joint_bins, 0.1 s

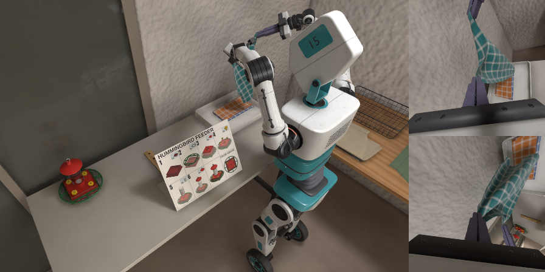R joints 109 57 -65 95 -87 68 -26, 584 -218 531, 76 47 -46, -65 52 -55, 2. L joints 159 8 -147 94 -6 20 -55, 578 -24 449, 62 -52 -58, -78 -33 -53, 2. Torso joints 400. Base. Camera -314 923 1120, 56 -46 -69, -64 -77 0

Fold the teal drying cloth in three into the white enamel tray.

128 127 127 124 130 131 118 0 128 124 128 121 120 137 132 0 127 128 128 128
